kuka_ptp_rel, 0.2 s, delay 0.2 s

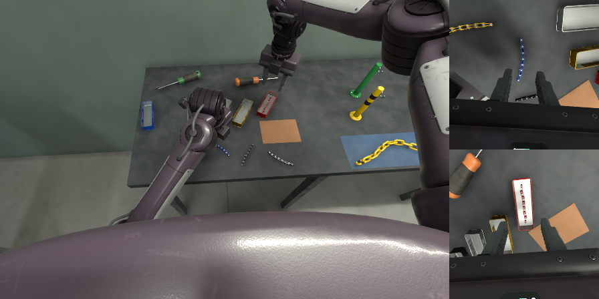R joints 98 15 -124 49 -70 26 -21, 640 -205 901, 0 0 -100, -53 -85 0, 50. L joints 12 -1 -37 104 19 -104 67, 456 -4 860, 15 -9 -98, 73 -66 17, 36. Torso joints 730. Camera 120 -5 1422, 46 -3 -89, -6 -100 0

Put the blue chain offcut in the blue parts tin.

R: PTP_REL {A1 -0.05, A2 -0.07, A3 -0.05, A4 -0.17, A5 0.01, A6 0.09, A7 -0.07}
L: PTP_REL {A1 1.27, A2 -1.26, A3 0.43, A4 -3.52, A5 -0.23, A6 -0.81, A7 -0.29}
L: GRIP(21.8)
